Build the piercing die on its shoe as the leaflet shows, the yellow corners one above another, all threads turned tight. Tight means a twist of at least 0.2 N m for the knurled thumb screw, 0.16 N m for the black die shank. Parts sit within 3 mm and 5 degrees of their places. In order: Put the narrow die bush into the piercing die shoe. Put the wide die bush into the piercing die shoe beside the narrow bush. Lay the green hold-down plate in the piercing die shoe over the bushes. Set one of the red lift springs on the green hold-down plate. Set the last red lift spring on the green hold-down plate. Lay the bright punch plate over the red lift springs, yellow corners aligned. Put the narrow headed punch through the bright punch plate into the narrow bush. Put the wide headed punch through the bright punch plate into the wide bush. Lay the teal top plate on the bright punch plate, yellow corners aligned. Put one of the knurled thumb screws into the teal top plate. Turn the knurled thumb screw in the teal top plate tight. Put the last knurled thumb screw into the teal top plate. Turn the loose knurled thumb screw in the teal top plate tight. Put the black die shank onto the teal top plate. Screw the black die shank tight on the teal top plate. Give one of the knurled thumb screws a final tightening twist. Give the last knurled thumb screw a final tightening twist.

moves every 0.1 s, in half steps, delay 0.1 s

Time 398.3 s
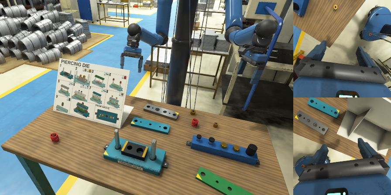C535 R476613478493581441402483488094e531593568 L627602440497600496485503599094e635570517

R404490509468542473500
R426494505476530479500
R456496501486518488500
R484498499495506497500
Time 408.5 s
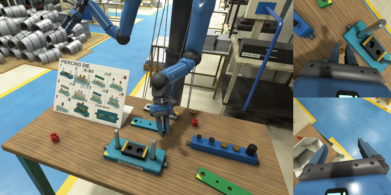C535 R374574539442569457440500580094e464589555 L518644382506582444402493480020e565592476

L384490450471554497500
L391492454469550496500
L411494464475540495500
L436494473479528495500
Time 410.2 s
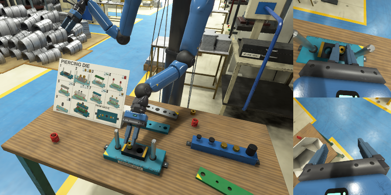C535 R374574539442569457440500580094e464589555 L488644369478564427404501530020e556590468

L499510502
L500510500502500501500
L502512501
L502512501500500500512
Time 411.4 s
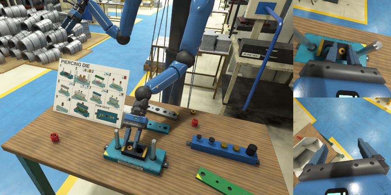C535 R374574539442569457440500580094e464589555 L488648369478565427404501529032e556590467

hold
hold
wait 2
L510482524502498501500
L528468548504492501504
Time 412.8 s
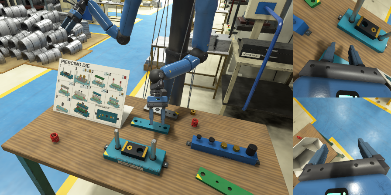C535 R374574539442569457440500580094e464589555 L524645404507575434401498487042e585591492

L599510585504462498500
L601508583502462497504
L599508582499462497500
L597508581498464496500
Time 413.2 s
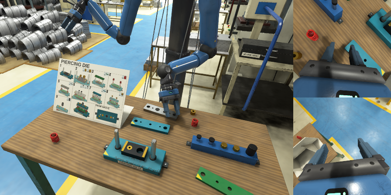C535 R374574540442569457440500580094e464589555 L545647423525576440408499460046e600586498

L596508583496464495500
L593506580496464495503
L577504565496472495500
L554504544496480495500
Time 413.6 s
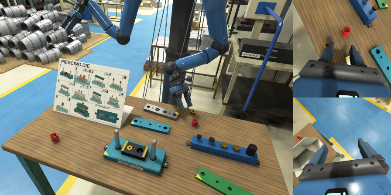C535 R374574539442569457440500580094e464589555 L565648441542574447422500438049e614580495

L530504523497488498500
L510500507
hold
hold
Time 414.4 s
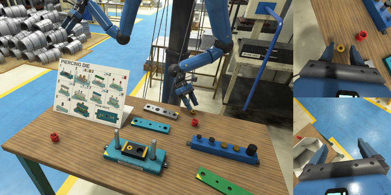C535 R374574539442569457440500580094e464589555 L574654442547572450426501432043e613580500

L503522495
hold
L500502500
L502500501500500500460
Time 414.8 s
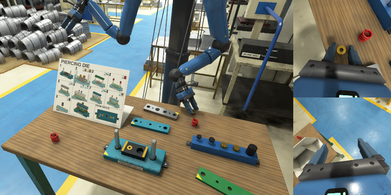C535 R374574539442569457440500580094e464589555 L574659441547572449426501432039e612580500

hold
hold
hold
hold
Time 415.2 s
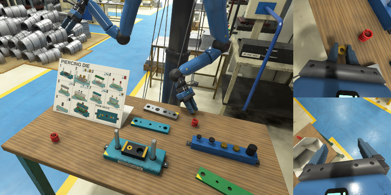C535 R374574539442569457440500580094e464589555 L575659441547572449426501432026e612580500

hold
L490472490502504501500
L475446476502508501500
L451450452503514502500
L424464426505524503500
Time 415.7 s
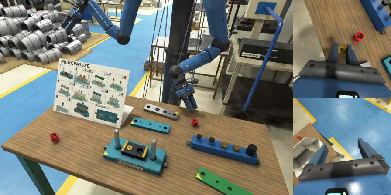C535 R374574539442569457440500580094e464589555 L569650436543574448422501437026e609581504

L413474414505528503500
L411482410503530502500
L411488410503530502500
L412488413502530504500
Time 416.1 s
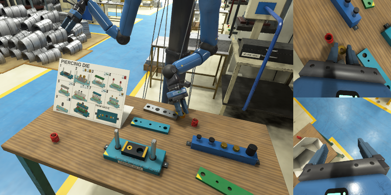C535 R374574539442569457440500580094e464589555 L549646416529577443410501456026e592588500

L412488413501530503500
L409490414499530502500
L409494414499530502500
L409494414497530501500
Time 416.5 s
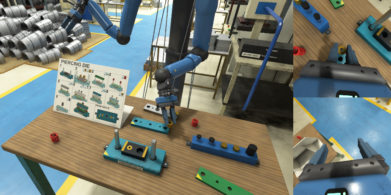C535 R374574539442569457440500580094e464589555 L529644396515577438403500477026e577592489

L409496414496530502500
L409496414496530502500
L412498416494530501500
L416498421493528500500
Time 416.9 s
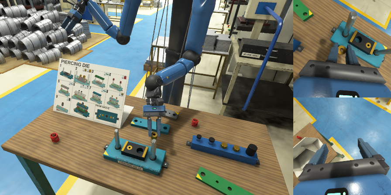C535 R374574539442569457440500580094e464589555 L509643376500574433400500500026e563592474

L432498437493522500500
L450498456494518501500
L475500480
L492500497
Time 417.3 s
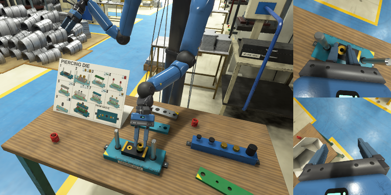C535 R374574539442570457440500580094e464589555 L498643365491572431401500513026e556590465

hold
hold
hold
hold
L500502500
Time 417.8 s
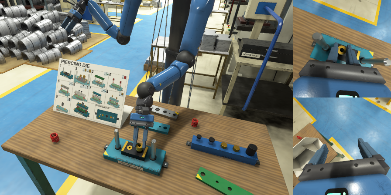C535 R374574539442569457440500580094e464589555 L498643365491572431401500513026e556590465

L502508501501500498500
L503510502
L503510502
L502510501
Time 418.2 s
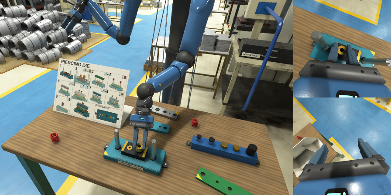C535 R374574539442569457440500580094e464589555 L499645365491572431401501513026e556590465

L502510501
L500508500
L500510500
L500508500500500500512
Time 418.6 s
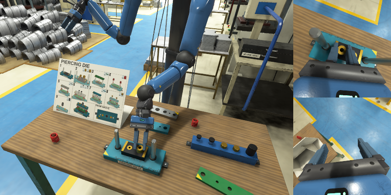C535 R374574539442569457440500580094e464589555 L499647365491572431401500513026e555590465

hold
hold
hold
hold
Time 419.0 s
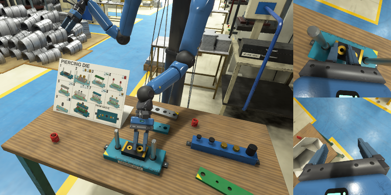C535 R374574540442569457440500580094e464589555 L498648365491572431401500513037e555590465

hold
hold
hold
L509472516
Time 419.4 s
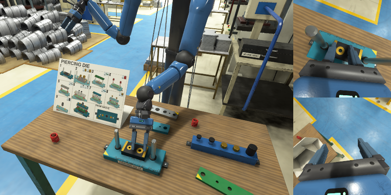C535 R374574540442569457440500580094e464589555 L498648365491572431401500513037e555590465

L514440526501498498504
L516412518503496502500
L526398501508492506510
L555418480517484511500
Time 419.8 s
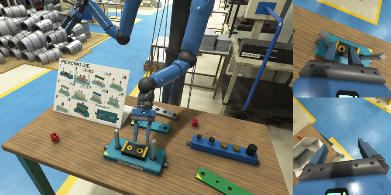C535 R374574539442569457440500580094e464589555 L502633369492573433401499511048e559591469

L585446461526474518508
L602470453533466520500
L608486452534464518507
L609496454532462517500
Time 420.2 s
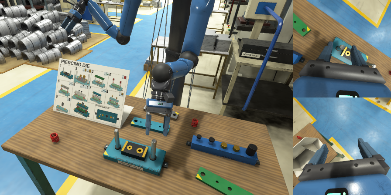C535 R374574539442569457440500580094e464589555 L520623361493585447402485488063e560589460

L609500454531460514507
L608502455531458511500
L608506455530458509504
L608508455532458507500
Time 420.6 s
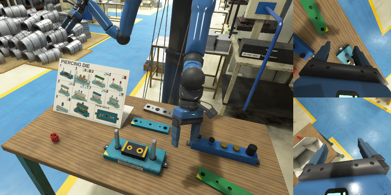C535 R374574540442569457440500580094e464589555 L545623351496595468413481455074e563584444

L608510455530458506503
L607512457529458503500
L603514459529460500500
L581512466521468497500
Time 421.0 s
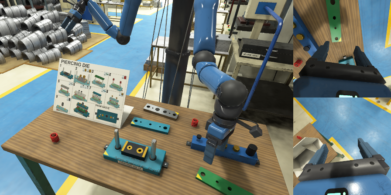C535 R374574539442569457440500580094e464589555 L569626341499600491433492426077e571572424

L556510478514476497500
L528506490508488498500
hold
L499500502498500499500
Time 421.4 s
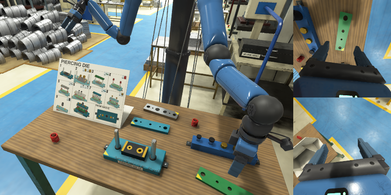C535 R374574539442569457440500580094e464589555 L580628337500600501445501417077e574565416

hold
hold
hold
R500508500e500508500 L500508500e500508500
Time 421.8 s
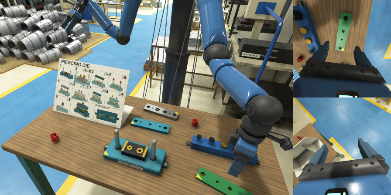C535 R374574539442569457440500580094e464589555 L579628337501600500445500417077e574565417

R500522500e500522500 L500522500e500522500
R500536500e503536499 L500536500e500534500
R500548500e506542499 L500546500e501538498
R500550500e507542500 L500550500e501540498
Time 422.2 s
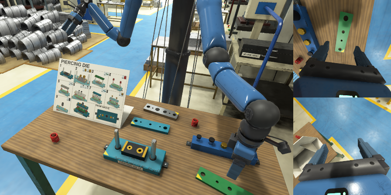C535 R374581539442569457440500580094e465596555 L580634337501600500444500417077e574572417

R500542500e503540499 L500542500e500540500
R502536501e497538501 L500536500e500538500
R502538501e500540500 L500538500e500540500
R500540500e500540500 L499540502e500540500
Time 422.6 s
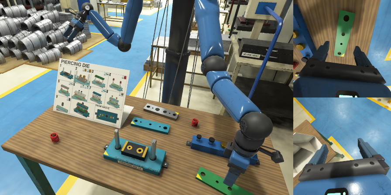C535 R374590539442569457440500580094e466605555 L579644337501600500444500417077e574581416

R500538500e500540500 L500538500e500540500
R500536500e497540501 L500536500e500540500
R500528500e489538502 L500526500e500540500
R500512500e489522502 L500512500e500526500
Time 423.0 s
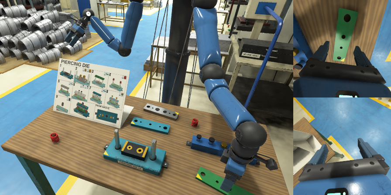C535 R374599539442569457440500580094e465614555 L579653337501600500444500417077e574590417

hold
hold
hold
hold
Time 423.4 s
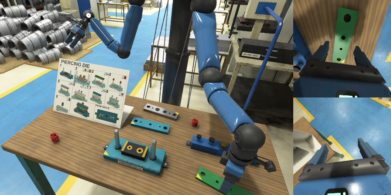C535 R374600539442569457440500580094e464615555 L579653337501600500444500417077e574591417

L497522501500500500496
L494544501500500500490
L496546502
L498536499
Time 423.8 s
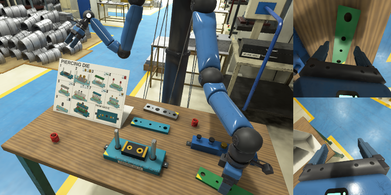C535 R374600539442569457440500580094e464615555 L579660337501600500444501417067e574590416

L498520499499500502500
hold
hold
L502500501500500500460
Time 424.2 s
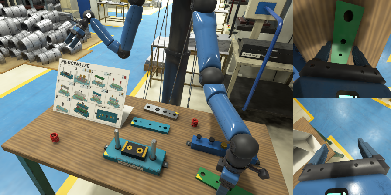C535 R374600539442569457440500580094e464615555 L578663337500600500444500417067e574590415

L500500500500500500460
L500500500500500500460
L500500500500500500460
L500498500500500500490
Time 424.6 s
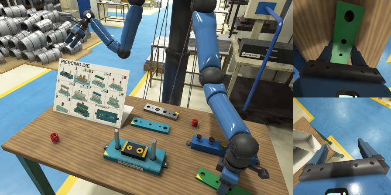C535 R374600539442569457440500580094e464615555 L579663337500600500444500417056e574590415

L500498500500500500490
L500498500500500500490
hold
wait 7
R499496502 L501494498
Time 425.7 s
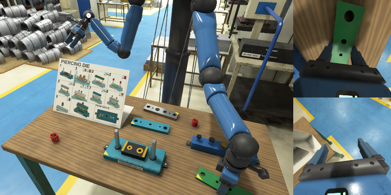C535 R374600539442569457440500580094e464615555 L579663337500600500444500417056e574590415

R499484502e500484500 L501482498e501482498
R502468501e503466499 L500464500e499464497
R501456503e500458500 L500446500e500456500
R499450504e493456500 L501434503e501462503
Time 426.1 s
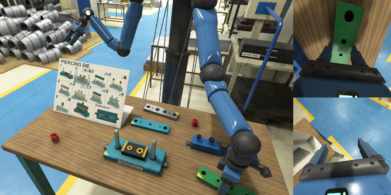C535 R374593539442569457440500580094e464609555 L579658337500600500445500417056e574583415

R499452504e494458501 L501438503e501462503
R501458503e500460500 L499448502e500458500
R501460503e500460500 L499454502e500458500
R500460500e500460500 L500454500e500458500
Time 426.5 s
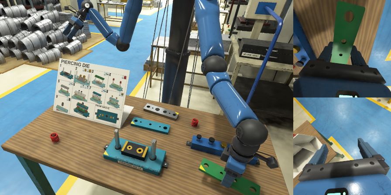C535 R374583539442570457440500580094e463599556 L579646337500600500445500417056e574575416

R499464502e503460499 L500458500e501458498
R501476503e511464498 L500468500e501458496
hold
hold
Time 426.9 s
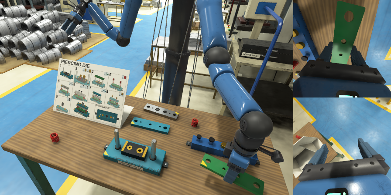C535 R374577539442570457440500580094e465592555 L579641336500600500444500417056e574566415

hold
hold
hold
R499498504 L471480514500498500500
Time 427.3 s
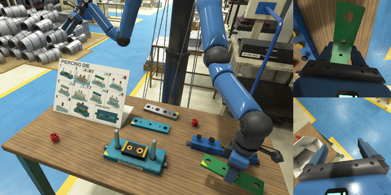C535 R374577539442570457440500580094e464593555 L579641336500600500444500417056e574567415

L440468527500496500500
L415460536500492500500
L400456540500490500500
L393452543500492500500
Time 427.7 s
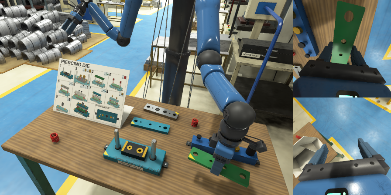C535 R374577539442569457440500580094e464593555 L561634343500600500449500414056e566575423

L395454544500492500500
L395456544500490500500
L393460543500490500500
L393464543500490500500
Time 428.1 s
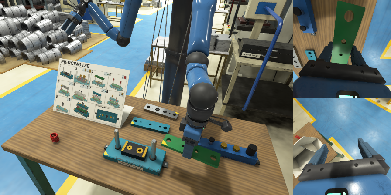C535 R374577539442570457440500580094e464593555 L538625352501600500456500410056e557578429

L391472546502490501500
L388480547501490503500
L386490546499492502500
L390502544500492500500
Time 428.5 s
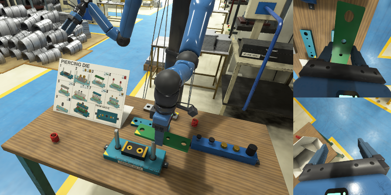C535 R374577539442570457440500580094e464593555 L513622362500600500463500407056e547578433

L399512542500490500500
L420516532500492500500
L445514523500496500500
L472504512
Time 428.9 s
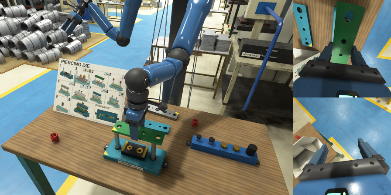C535 R374577539442570457440500580094e464593555 L494627369501600500468500405056e539577435

hold
hold
hold
L502494501
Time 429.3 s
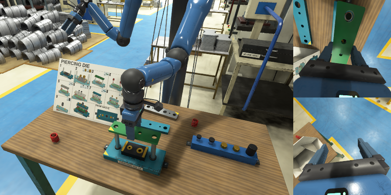C535 R374577539442569457440500580094e464592555 L494627370500600500468500405056e538576435

hold
L501494503
hold
hold
L502494501
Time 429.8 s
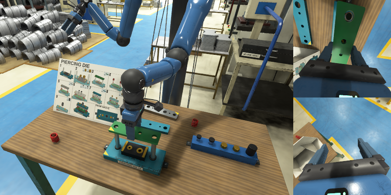C535 R374577539442569457440500580094e464593555 L494627370500600500468500405056e538577436

hold
L502496501
L500500500499498502500
L500502500
L502502501
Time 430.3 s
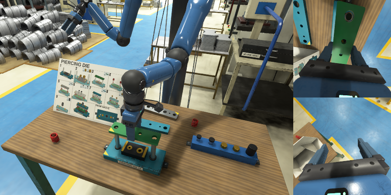C535 R374577539442570457440500580094e464593555 L494629369500600500469500405056e539577436

L502502501
L500504500
L500504500
L500502500
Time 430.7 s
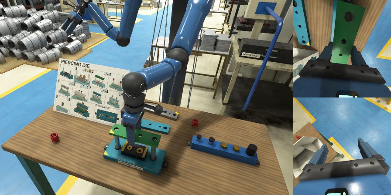C535 R374577539442569457440500580094e464593555 L494631369500600500469500405056e539577436

L502500501
hold
hold
hold
L502520501
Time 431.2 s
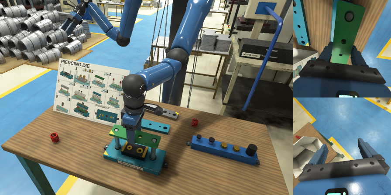C535 R374577539442570457440500580094e464593555 L494632369500600500469500405056e539577436

L502548501
L501560503
L502558501
L502548501
